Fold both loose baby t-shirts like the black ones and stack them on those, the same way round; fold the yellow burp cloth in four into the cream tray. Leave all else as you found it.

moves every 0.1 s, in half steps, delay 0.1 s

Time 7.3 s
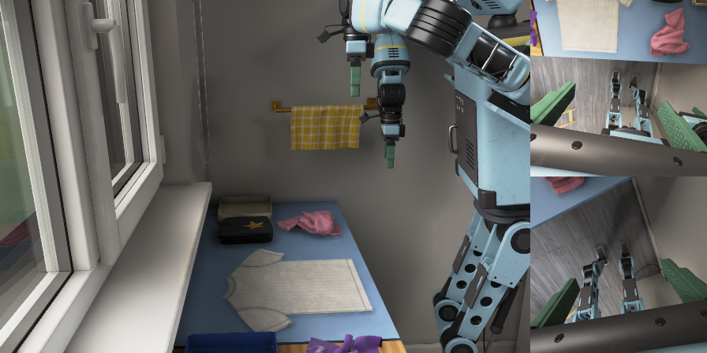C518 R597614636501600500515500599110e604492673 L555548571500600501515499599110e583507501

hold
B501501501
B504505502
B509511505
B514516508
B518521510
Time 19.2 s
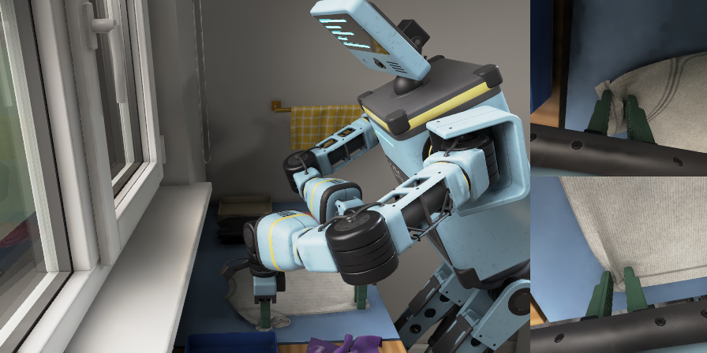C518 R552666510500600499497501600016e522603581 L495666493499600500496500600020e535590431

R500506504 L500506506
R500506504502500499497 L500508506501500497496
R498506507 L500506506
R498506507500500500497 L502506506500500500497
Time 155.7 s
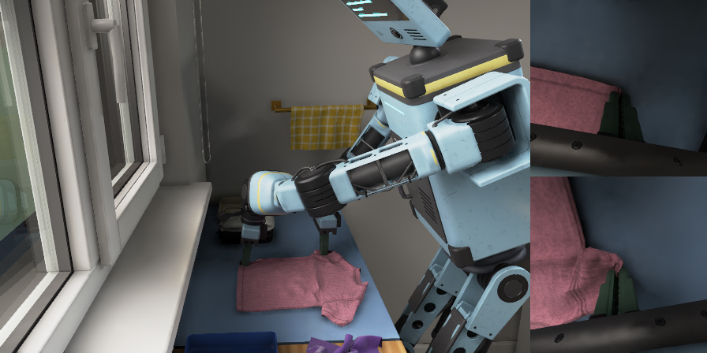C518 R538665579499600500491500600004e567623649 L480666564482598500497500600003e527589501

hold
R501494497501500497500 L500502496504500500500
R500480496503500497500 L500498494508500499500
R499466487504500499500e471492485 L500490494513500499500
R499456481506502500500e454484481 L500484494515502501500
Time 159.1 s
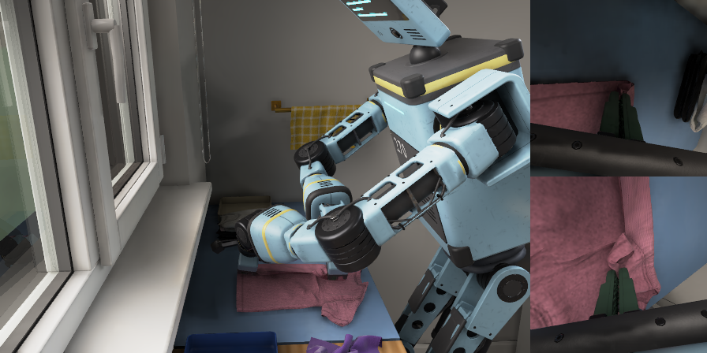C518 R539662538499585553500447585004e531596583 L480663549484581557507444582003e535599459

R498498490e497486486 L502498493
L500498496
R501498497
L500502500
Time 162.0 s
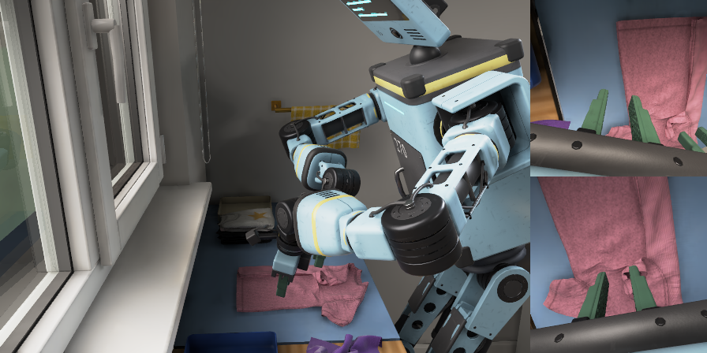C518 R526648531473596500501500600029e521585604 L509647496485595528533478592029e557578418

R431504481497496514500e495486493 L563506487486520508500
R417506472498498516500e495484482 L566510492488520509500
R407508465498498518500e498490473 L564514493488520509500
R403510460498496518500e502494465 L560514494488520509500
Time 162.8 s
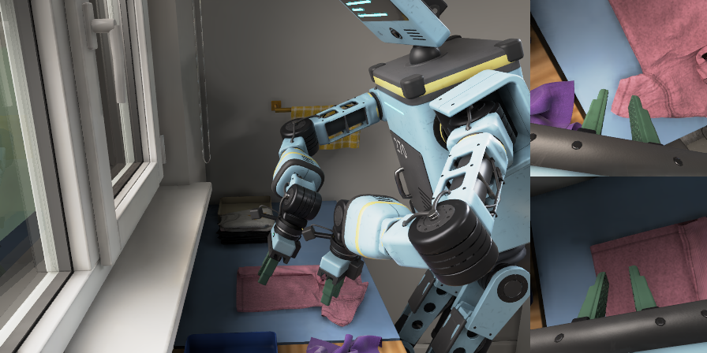C518 R489653515454589497497502600029e522583590 L533653494479597516560500580029e565581414

R457526454503502501500e528512434 L517524506500506500500
R472520466503502501500 L508518505
R488514481
L499502503
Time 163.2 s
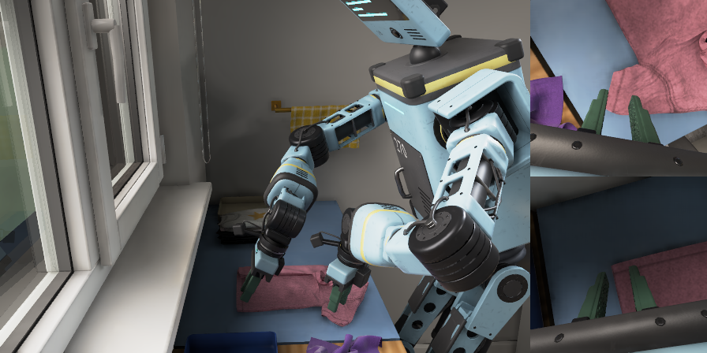C518 R482657507453588499498500600029e527585579 L535657495480597516562500579029e565583415

L498500501
hold
hold
hold
R502502499
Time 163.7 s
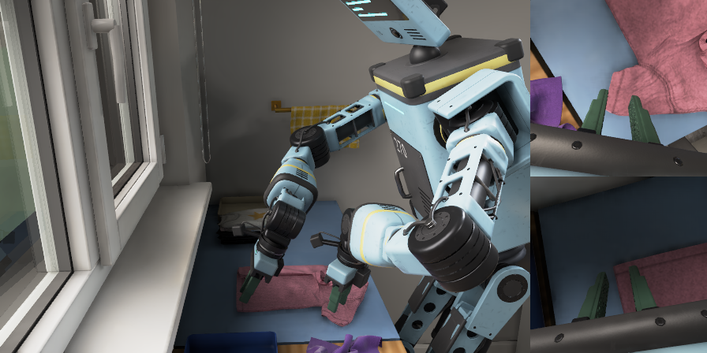C518 R483657507453588499498500600029e527585579 L535657495480597516562500579029e565583415

hold
hold
R499500498
hold
hold
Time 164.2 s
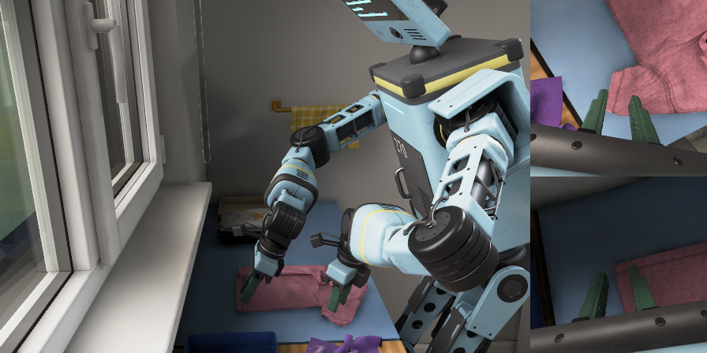C518 R483657507453588499498500600029e528585578 L535657495480597516562500579029e565583415

hold
Re506520504
Re511534506
Re513534506
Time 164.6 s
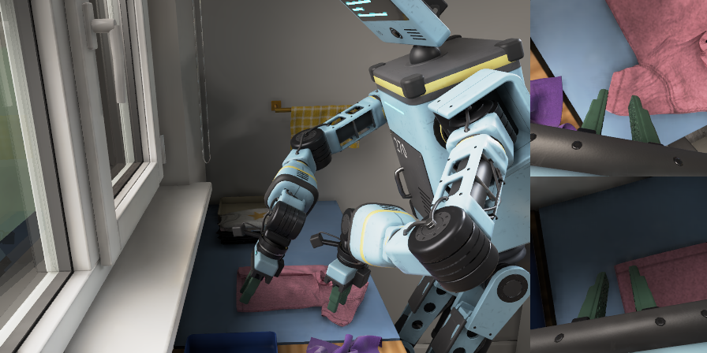C518 R483658507454589499498500600029e529589579 L535657495480597516562500579029e565583415

R500500500e514530503
R500504500e511522500 L500504500
R498508501e506512498 L499508498
R496512501 L499514498
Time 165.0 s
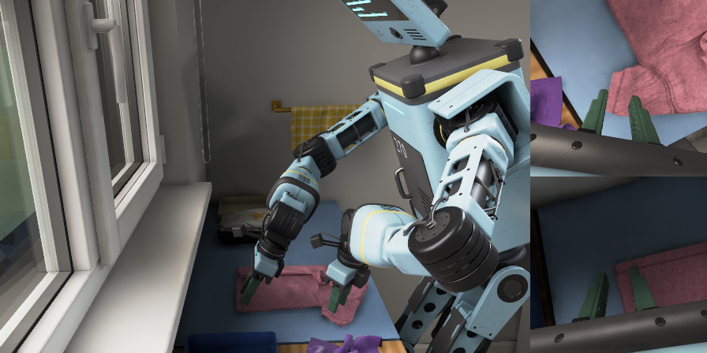C518 R483658507453588499498500600029e531594579 L535658495480597516562500579029e565583415

R494516500 L499518496
R494518500 L499520496
R495518498 L499522496
R497516499 L499518498
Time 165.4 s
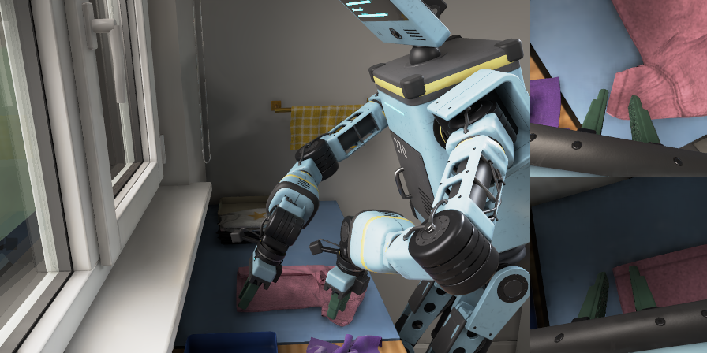C518 R481662507453588499498500600029e533595578 L535663494480597516562500579029e566585415

R497512499 L499512498
L499508498
R498502501
R500502500
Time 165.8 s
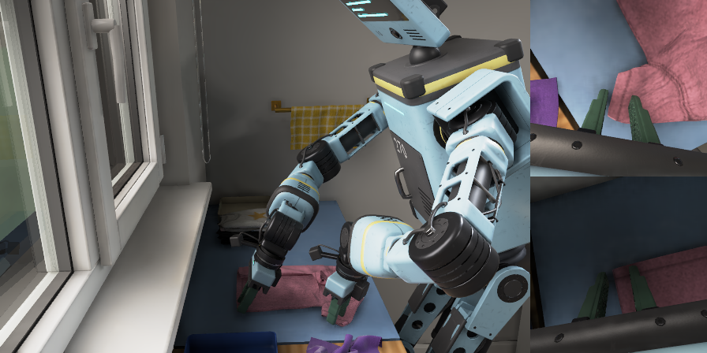C518 R481664507453588499498500600029e533595577 L534664493480597516562500579029e566585415

hold
hold
L500502500
R500504500 L500504500
R500506500 L500506500
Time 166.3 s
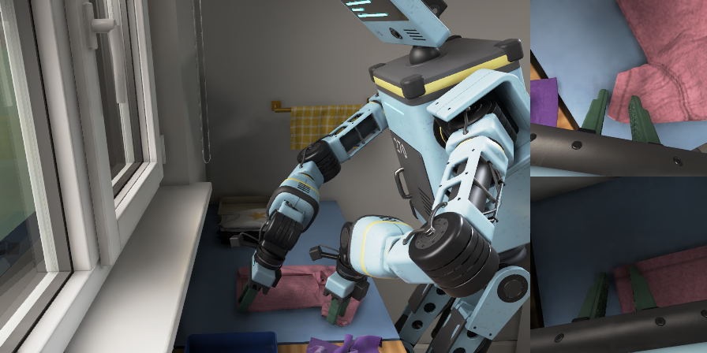C518 R481664507453588499498500600029e533596577 L534665493480597516562500579029e566586415

R500506500 L500506500
L501504502
R500504500 L501506502
R500504500 L500506500
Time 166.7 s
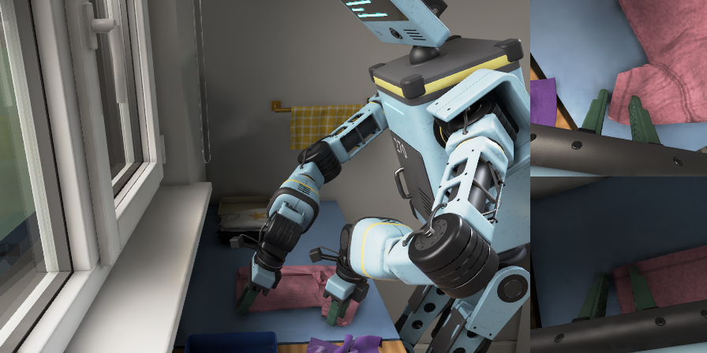C518 R481665507453588499498500600029e534596576 L535666494479597516562500579029e566586416

R500506500500500500495 L500506500500500500495
hold
R499506503500500500492 L503506501500500500493
R500506504
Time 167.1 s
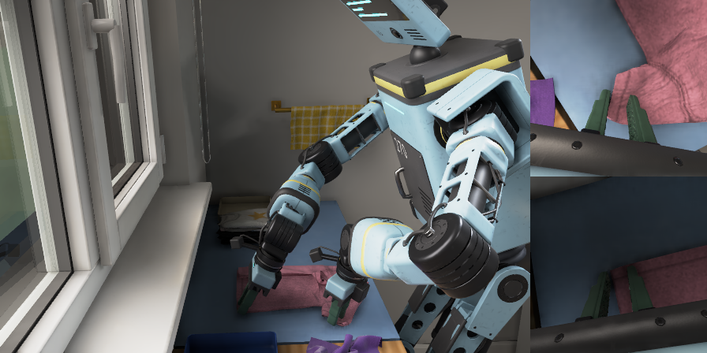C518 R481665507453588499498500600021e534596576 L535666494479596517562500579020e566586416

R500506504499500498495 L503504501499500498496
R498506507
R498506505500500500496 L501506502498500501496
R498506507 L501504504
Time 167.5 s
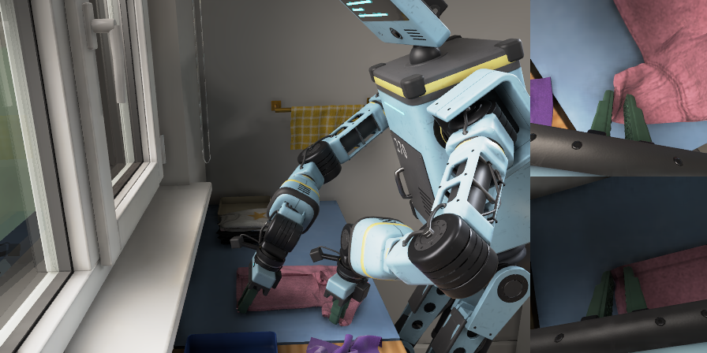C518 R481665508453588499497500600012e533596578 L535666494480597517562499579012e565587416

R498506507500500500497 L503504503500500500497
R498506507 L503506503
R498506507501500497497 L503506501500500500497
L503504503
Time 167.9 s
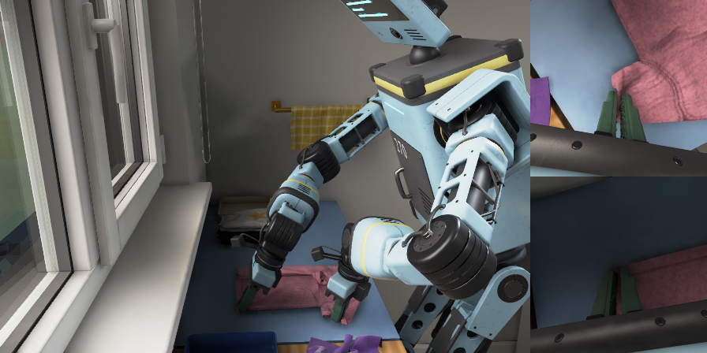C518 R481665508453588499497500600004e533596579 L536666495480596517562500578004e565587416

R498506507 L503504503
L503506503
R498504507
R498506507500502500490 L503506501
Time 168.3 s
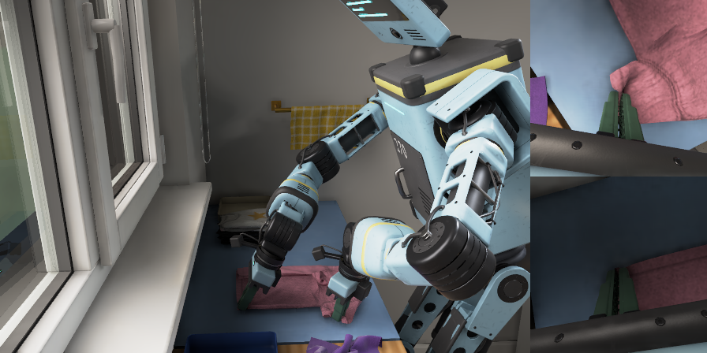C518 R481665509453588499497500600004e533596580 L536666496479596516562500578004e565587417

hold
hold
hold
hold
R498500505499498498500 L501494502499492496500
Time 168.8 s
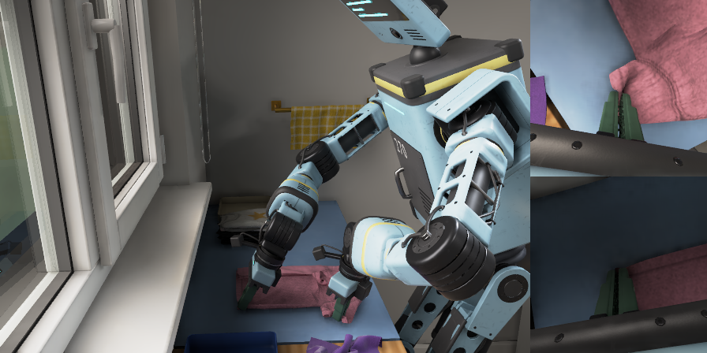C518 R481665509453588499498500600003e533597580 L536666496479596516562500578004e565588417

R498494507494496496500 L501482504498486494500
R498488507491494493500 L499468509498478494500
R498482507488492492500 L499460513495472493500
R499478509488492492500 L497458520495470491500
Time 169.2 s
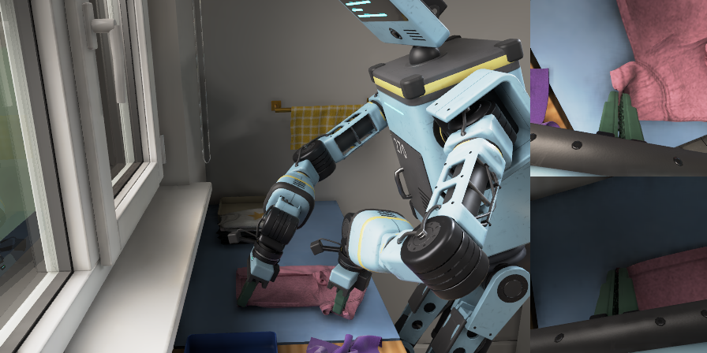C518 R480662511457590491493506600003e530597586 L537659498482598511549499587004e562588419

R499480515488494492500 L498460529495468493500
R500482517486496492500 L500464534493468494500
R501484519486496492500 L500468539492470495500
R500486522489494494500 L499472541490470495500
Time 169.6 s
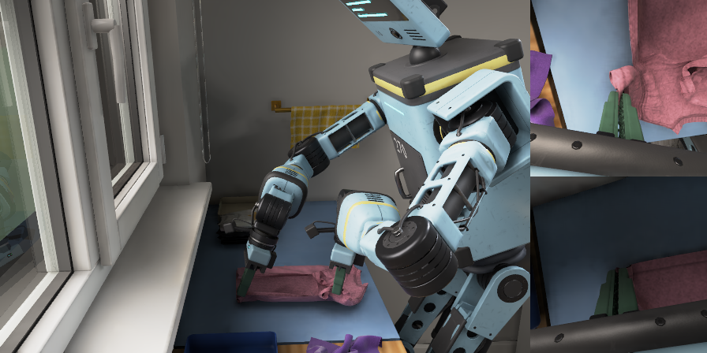C518 R480658514463591481490517598003e527597596 L536651505485599503527502596004e552592428

R498488524489494494500 L498476546490470497490
R498490524486496492500 L499478548490470497500
R498492524486496492500 L500482549490470497500e448508578
R498496524489494494500 L500490549489470500500e445496581
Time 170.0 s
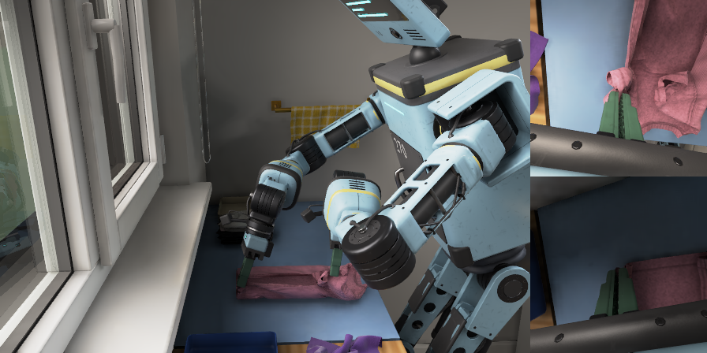C518 R480655520469590471488526596003e527598606 L536646516488599492504508600003e541596443

R501498525488496492500 L498498550487470501500e450492581
R501500525486496492500 L500502549487470501500e457492583
R498500524487496494500 L499500548487470501500e462488581
R500506523488496492500 L500508545487470501500e470488578
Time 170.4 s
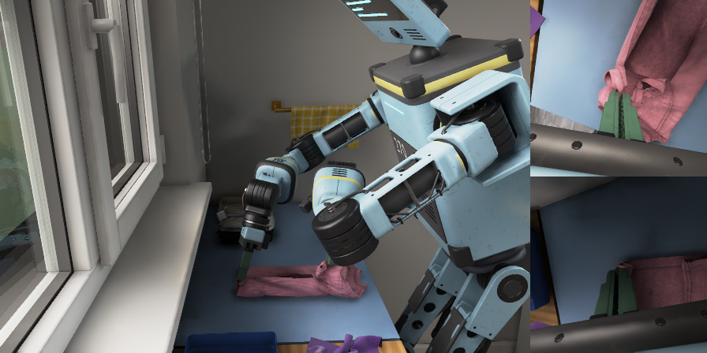C518 R480655525474589462486536592003e527599615 L536646527490597480481518597003e531594462

R499506520488496492500 L499514543486472503500e475488576
R499510520489496494500 L500518539487472505500e481488574
R500512517487496494500 L500522534485472506500e486490570
R501512515486498492500 L498526529485472506500e491490566
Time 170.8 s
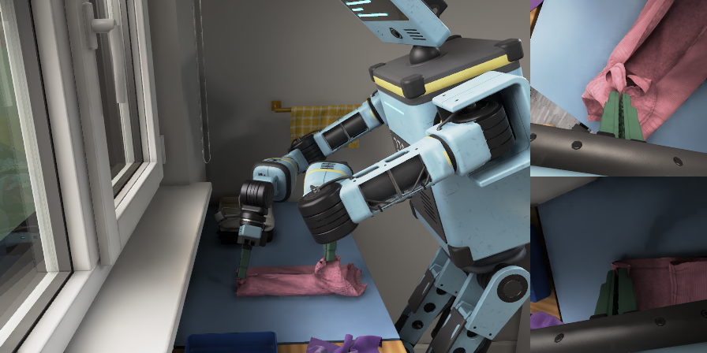C518 R480657529481586453486545588003e529601621 L535650535493594467460528587003e527591478

R501514513488498492500 L498528524485474506500e493490560
R499518509489498494500 L500532517484474508500e496492557
R500518504487498494500 L501532513484476508500e499494554
R500514504490498495500 L499526509488480507500e501494542
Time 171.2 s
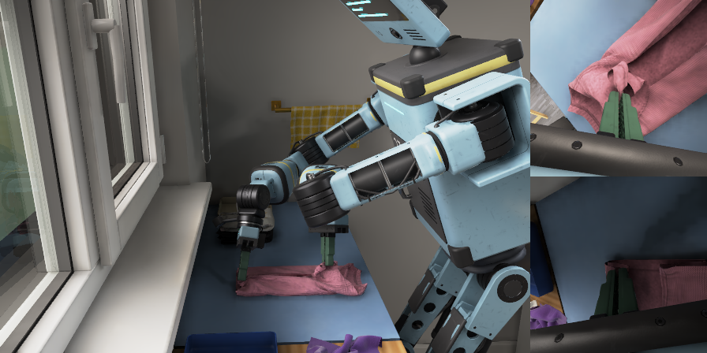C518 R480660531486582445487553584003e531604624 L535657539496589454443535574003e526589491

R499510503492498497500 L500520504491486505500e502496529
L500512500
R500502500 L500504500498498501500
hold
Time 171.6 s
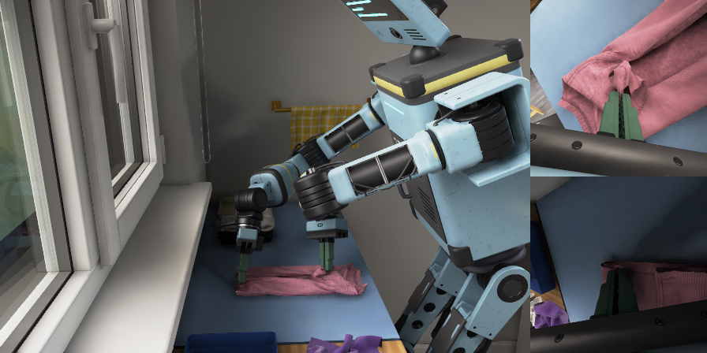C518 R480662532488581442487556582003e532605624 L535659540497587450437537568003e526589495

hold
hold
hold
R499502498 L500506500e499496503
R500506496500500500515 L501510502500500500515e498492507
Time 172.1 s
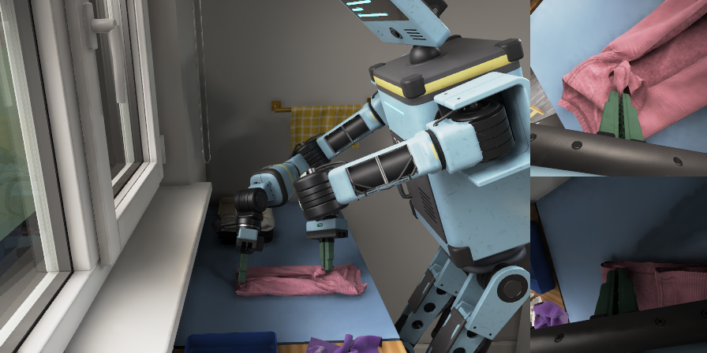C518 R480662532488581442487556582003e532605624 L535659540497587450437537568003e526589495

Le498494505
hold
hold
L500500500
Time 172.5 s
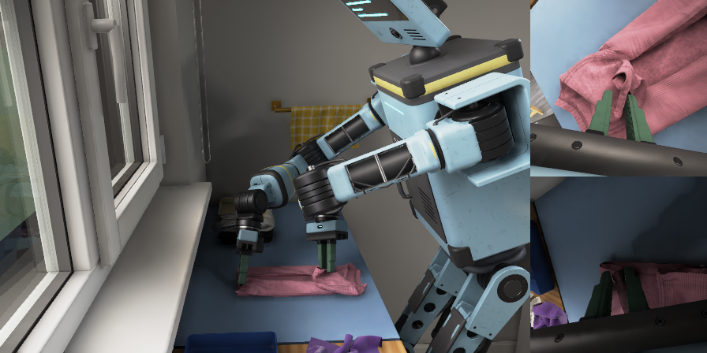C518 R480662531488581442487556582018e532605623 L535661540497587450437537568018e526588496

hold
hold
hold
R500494517 L501496519e500486522
R498488533501498502503 L501490536502498499500e497474537
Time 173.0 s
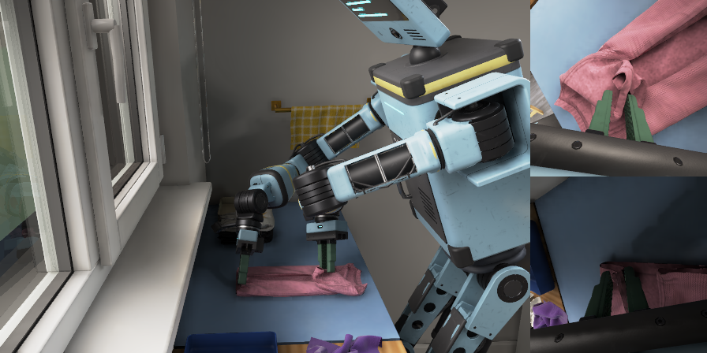C518 R480662532488581442487556582018e533605625 L535660542497587450437537568018e526587498

R498478535507490506503 L499478530511496500500e491472510
R502470527511482513500 L495468510520496503503
R500464517513478517500e484466519 L493460498525494503500
R499468515515476516503e483466513 L490462497525492503500
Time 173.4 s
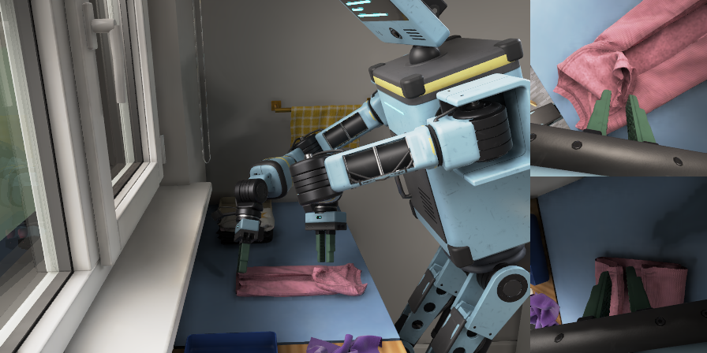C518 R480656539487583446473549583021e531600631 L534654546497592461434527570021e523581495

R499474515514474514500 L488470496525488503500
R502482516513472512500 L485478493523484504504
R502486516513472512500 L480482486520482503500
R503486514512472510504 L474484478520480503500
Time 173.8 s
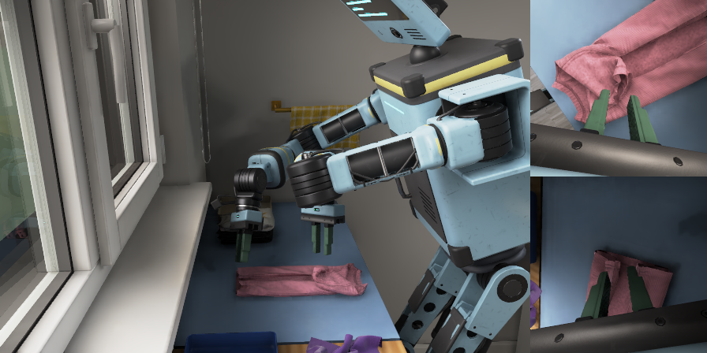C518 R480651542488587453452536580024e528595632 L531648544497597478426513566025e522578482

R503488514512470510500 L470486471522478502500
R503490514512470510500 L464488467522478502504
R501492515512472510500 L461490466520478503500
R501492513512472510504 L460490468520480503500
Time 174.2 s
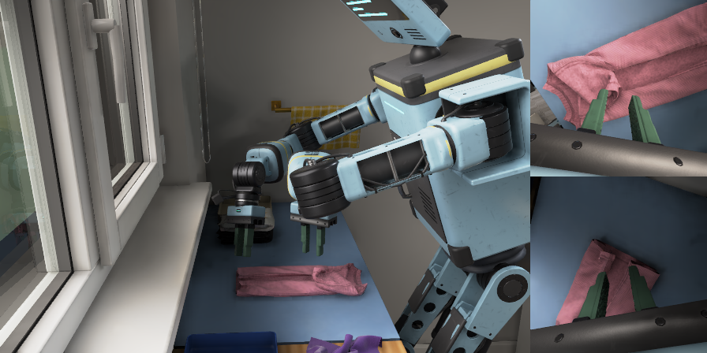C518 R480649545491591459432525569028e527591633 L523645537497600494415501553029e524577465

R502494512512472510500 L459494471522480502500
R502496510512472510500 L456496474522478502504
R501500508512470508500 L456500480518478502500
R498500507512470508503 L454502485515478499500
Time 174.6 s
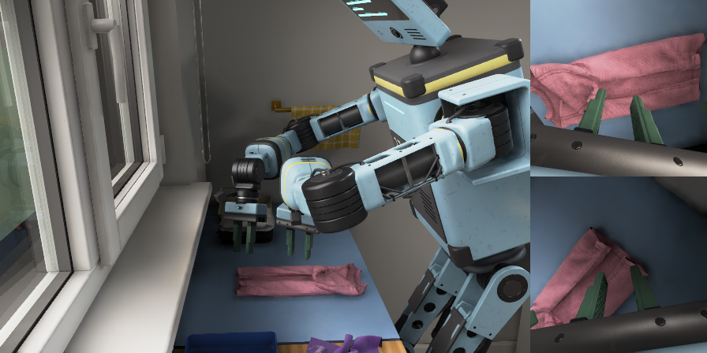C518 R481648548492593465417513554032e525588632 L514644531495599509408492538033e529578452

R499502509511470506500 L451504489514478497500
R499504509510470505500e492484495 L446506488514478497500
R499504509508468505500 L444512489513478495500
R497506508508468505500 L443514490513476495504
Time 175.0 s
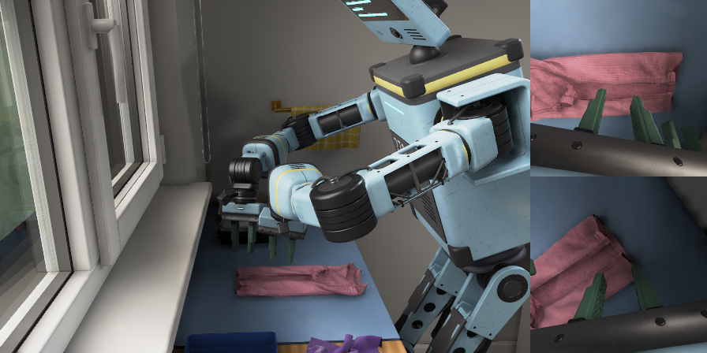C518 R481649550495596471406505533035e523585631 L502646528496598518403492521033e531580447

R496508506508470505500 L440516493512476498500
R497510503508470505503 L440518495511478496500
R499514503510470505500 L439522497511480494500
R499518503510470503500 L437528498508482493500
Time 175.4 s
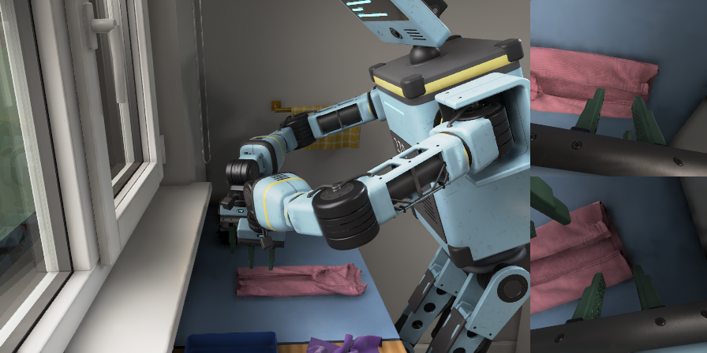C518 R480651551497597477401500511038e522585627 L489650527496596526400495503037e531583449

R496524501506476500500 L449530500505488492500
R498524501502484499500 L462526502502494493500
R500514500500492500500 L481516501500496496500
hold
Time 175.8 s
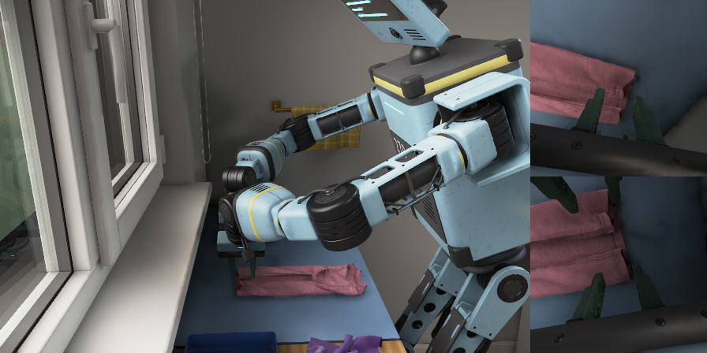C518 R479655551500598479400500497038e522586624 L480655527500596528400501497037e530586455

L500500500
hold
R500502500
R500506500 L500504500
R499512498 L497510499
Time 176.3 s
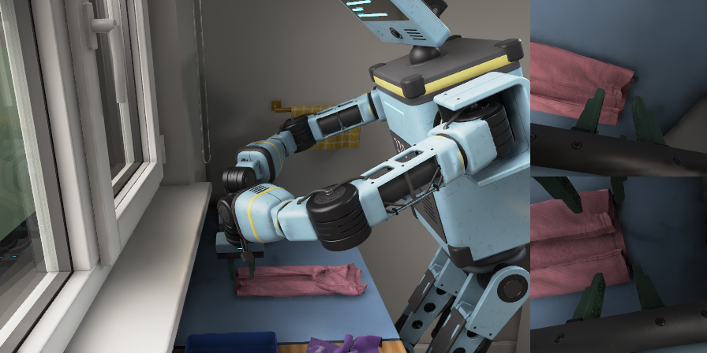C518 R479655551500598479400500497038e522586624 L480655527499596528400500497037e530586455

R499518498 L497518499
R497524499502500499500 L498524501
R497526499 L498526501
R499524498 L498524501
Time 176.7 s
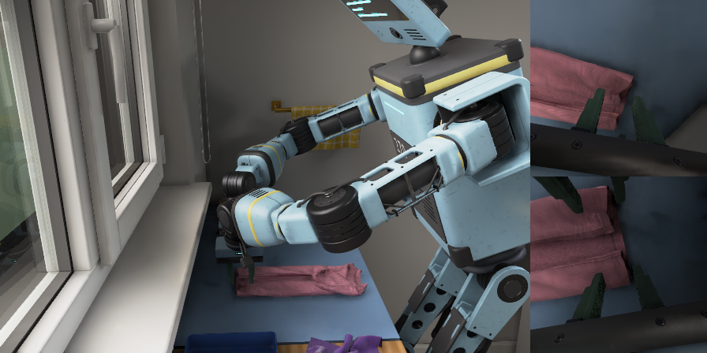C518 R479660550501598480400500497038e523588622 L480660527499596528400500497037e530588457

R499518498 L500518500
R500514500 L500514500
hold
hold
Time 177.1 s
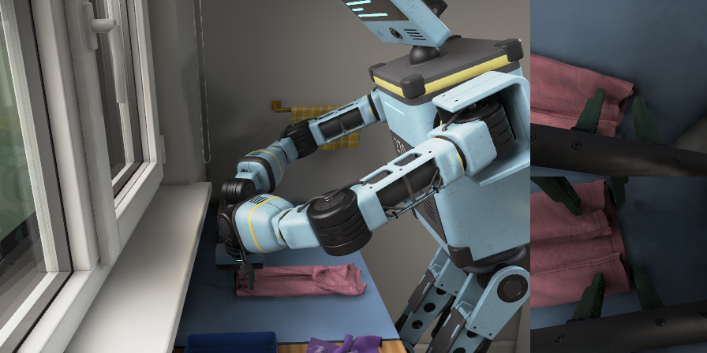C518 R479664550501598480400500497038e523590621 L480664527499596528400500497037e530590458

hold
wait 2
R498500501
hold
hold
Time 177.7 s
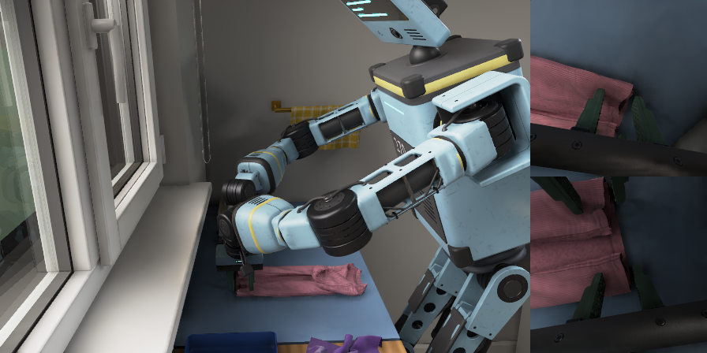C518 R479664550500598480400500497038e523590621 L480664527499596528400500497037e530590458

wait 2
L500502500
R500504500 L500506500
R500508500 L500508500
R500510500 L500508500
R500508500 L500508500
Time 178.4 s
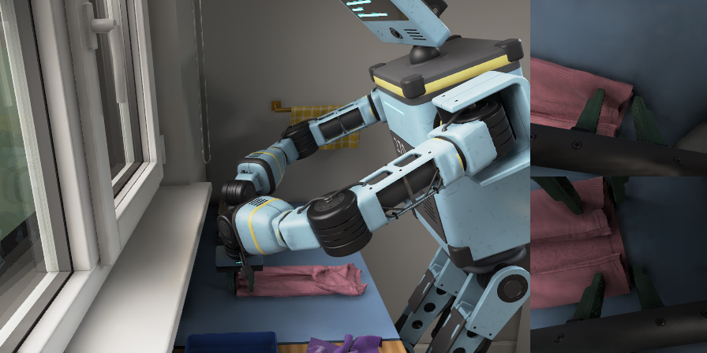C518 R479665550501598480400500497038e523591620 L479665527499596528400500497037e531590458

R500508500 L500510500
R500510500 L500510500
L500510500
R503508501500500500495 L502510499500500500496
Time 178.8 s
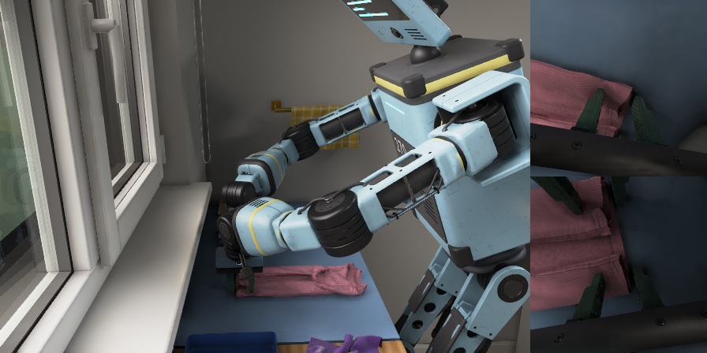C518 R479665550501598480400500497038e524591620 L479665527499596528400500497037e531590459

hold
R504508500500500500494 L504508500498500501495
R504508500 L504508500
R504508500501500502495 L504508500501500502494
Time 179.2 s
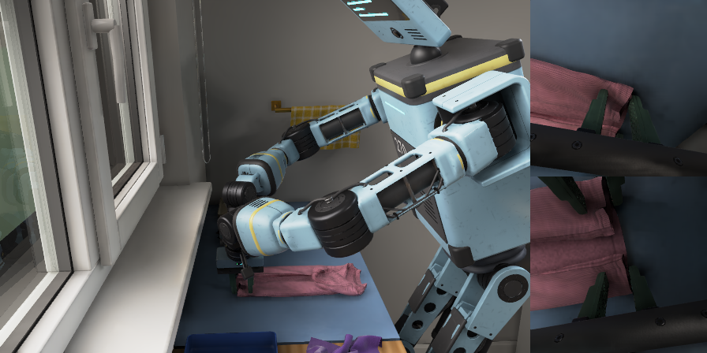C518 R480665550501598480400500497028e524591621 L480665527500596528400501497029e531590458

R505508502 L506508500
R505508502500500500495 L506508498500500500496
R505508502 L506508500
R504508500500500500495 L506508500500500500495
